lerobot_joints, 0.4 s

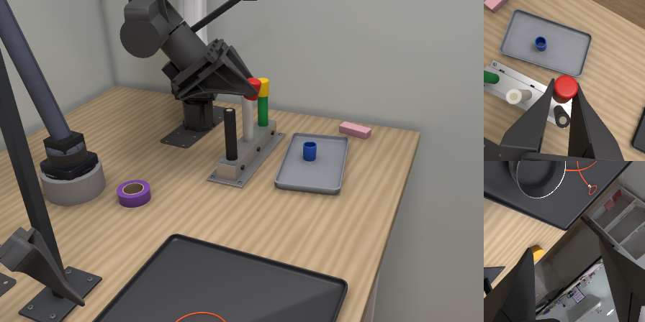R joints -24 -33 137 39 63 13, 303 -313 126, 68 20 -71, 27 82 50, 75. L joints 70 -19 125 75 128 -89, 254 175 163, 57 23 -79, 35 -94 -2, 23. Camera 601 -482 458, -43 75 -50, 88 47 -4
{"right_j1.pos": -24.1, "right_j2.pos": -33.0, "right_j3.pos": 136.5, "right_j4.pos": 39.5, "right_j5.pos": 62.6, "right_j6.pos": 13.2, "right_grip.pos": 100, "left_j1.pos": 70.0, "left_j2.pos": -18.5, "left_j3.pos": 124.7, "left_j4.pos": 75.2, "left_j5.pos": 127.9, "left_j6.pos": -89.3, "left_grip.pos": 31}

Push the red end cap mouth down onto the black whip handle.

{"right_j1.pos": -24.1, "right_j2.pos": -33.0, "right_j3.pos": 136.5, "right_j4.pos": 39.5, "right_j5.pos": 62.6, "right_j6.pos": 13.2, "right_grip.pos": 100, "left_j1.pos": 75.1, "left_j2.pos": -16.3, "left_j3.pos": 125.8, "left_j4.pos": 75.2, "left_j5.pos": 127.9, "left_j6.pos": -82.7, "left_grip.pos": 17}
